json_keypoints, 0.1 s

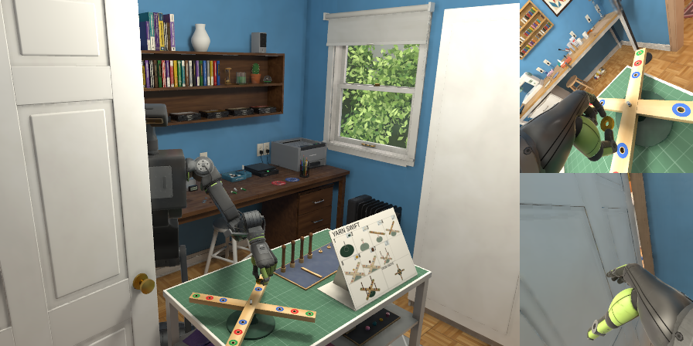R 392 -282 535, 70 51 -50, 69 -66 29, 96, tips 15 -12 123, 21 106 124, 4 106 125, -13 107 122, -28 104 102. L 587 353 129, 3 0 -100, -98 -21 -3, 14, tips 17 -26 107, 17 -66 108, 6 -45 63, -10 -42 56, -22 -42 51. Base. Camera 1803 33 886, -93 24 -27, 25 97 1
{"right": {"points": [308.1, -343.2, 595.2, 352.1, -243.5, 518.4, 432.1, -320.5, 551.8], "thumb": [14.9, -12.0, 123.1], "index": [21.1, 105.6, 124.2], "middle": [4.0, 106.3, 125.3], "ring": [-12.5, 106.7, 121.6], "little": [-28.1, 104.4, 102.2]}, "left": {"points": [583.4, 353.1, 248.7, 570.6, 349.5, 128.2, 604.2, 356.6, 129.3], "thumb": [17.4, -26.1, 106.9], "index": [17.4, -65.9, 107.9], "middle": [6.5, -45.0, 62.6], "ring": [-10.4, -42.2, 56.1], "little": [-22.2, -42.3, 50.9]}, "base": [0.0, 0.0, 0.000]}

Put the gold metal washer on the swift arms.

{"right": {"points": [308.2, -343.5, 595.1, 352.2, -243.8, 518.3, 432.2, -320.8, 551.9]}, "left": {"points": [616.7, 321.4, 242.2, 612.1, 319.6, 121.9, 631.9, 322.0, 122.7], "thumb": [17.2, -30.4, 105.2], "index": [18.6, -59.7, 105.5], "middle": [6.5, -45.0, 62.5], "ring": [-10.6, -42.4, 56.0], "little": [-21.8, -42.3, 50.7]}, "base": [-0.1, 0.2, 0.000]}
